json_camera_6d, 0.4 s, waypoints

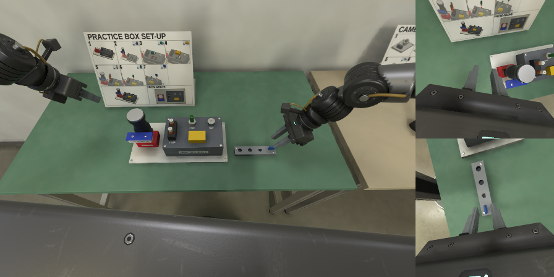R 247 9 625, -41 49 77, -1 -85 53, 27. L -365 -129 540, 17 11 98, 93 32 -20, 27. Head 5 58. Camera 621, 0 -52 -85
{"right": {"position": [0.247, 0.009, 0.625], "rotation": [-0.913, -0.205, -0.352, -0.012, -0.850, 0.527], "gripper": 0.027}, "left": {"position": [-0.365, -0.129, 0.540], "rotation": [0.338, -0.940, 0.048, 0.926, 0.323, -0.196], "gripper": 0.027}, "head": [0.080, 1.018]}

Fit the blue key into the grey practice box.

{"right": {"position": [0.249, 0.034, 0.665], "rotation": [-0.914, -0.202, -0.351, -0.014, -0.850, 0.526], "gripper": 0.027}, "left": {"position": [-0.365, -0.129, 0.540], "rotation": [0.339, -0.939, 0.048, 0.925, 0.324, -0.197], "gripper": 0.027}, "head": [0.080, 1.018]}
